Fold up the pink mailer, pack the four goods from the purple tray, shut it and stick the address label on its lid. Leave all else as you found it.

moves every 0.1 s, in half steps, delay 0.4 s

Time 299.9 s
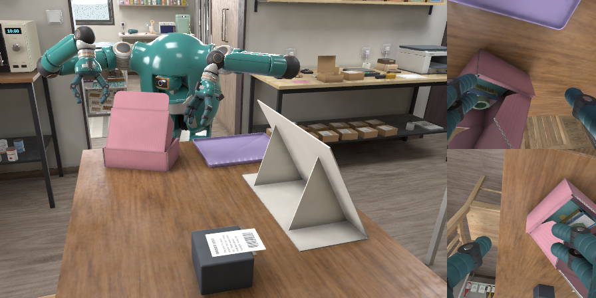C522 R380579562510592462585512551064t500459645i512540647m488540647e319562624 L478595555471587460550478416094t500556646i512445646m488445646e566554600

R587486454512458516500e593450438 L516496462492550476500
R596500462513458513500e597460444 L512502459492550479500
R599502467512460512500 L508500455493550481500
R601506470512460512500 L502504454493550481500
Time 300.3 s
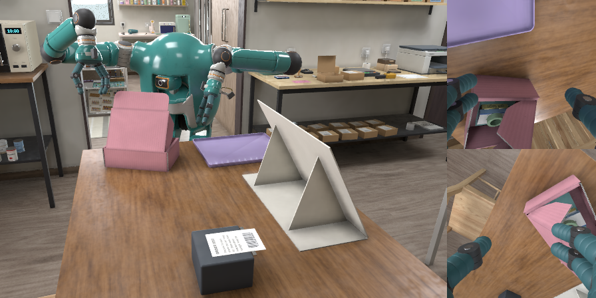C522 R389568547506597475562516577064t500459645i512540647m488540647e333544608 L485593549473589465511467406094t500556646i512445646m488445647e567550603

R601508470512460512500 L498504452492552479500
R573504478510470508500e593472483 L497506453493552481500e483506480
R531500490 L493506455493550481500e466510467
R503498498 L487504456493552481500e463514467
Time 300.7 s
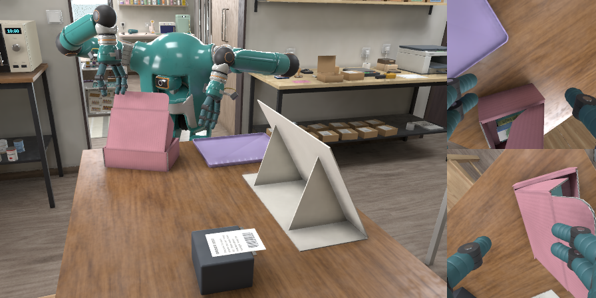C522 R410567539502599487533511594064t500459645i512540647m488540647e355535596 L487593540474592471471464412094t500556646i512445646m488445647e564552599

L482508459494552483500
L479508462495552484500
L476510465493552485500
L471510468493552485500
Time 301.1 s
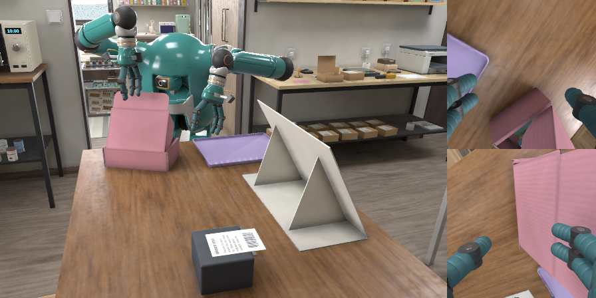C522 R423568535499600494516506599064t500459645i512540647m488540647e374531591 L487595531476594475439466429094t500556646i512445646m488445647e557554592

L466512472496554486500
L460514473496554486500
L459514476494554487500
L459512476495552489500
